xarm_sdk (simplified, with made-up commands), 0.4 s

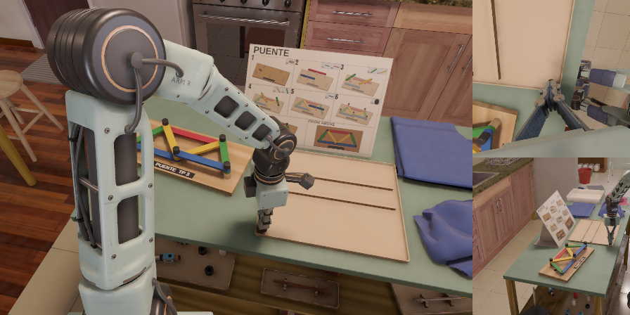R 333 -216 38, 1 0 -100, -98 -17 -1, 0. Base. Camera -128 -148 748, 69 0 -72, 0 -100 0
arm.set_servo_cartesian([333.2, -216.1, 37.6, -179.7, 0.2, -80.0])
arm.set_gripper_position(0)
base.move(0.0, 0.0, 0.0)

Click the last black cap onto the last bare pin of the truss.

arm.set_servo_cartesian([341.7, -224.5, 36.7, -179.7, 0.1, -80.0])
arm.set_gripper_position(2)
base.move(-0.1, -0.1, 0.0)
